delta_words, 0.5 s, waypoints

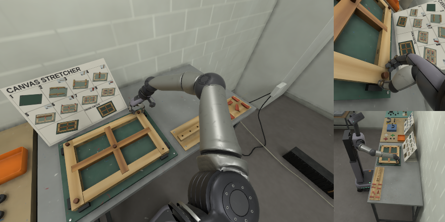R -160 549 487, 3 100 3, -100 3 -5, 33, tips 13 18 104, 20 65 104, 6 62 105, -8 35 52. Base. Head -43 48. Camera 587, 0 74 67, 100 0 0

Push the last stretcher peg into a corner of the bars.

R left 1 up 29 tipaway 0 close 1t500500500i500497501m500500501r500499502 B500500500
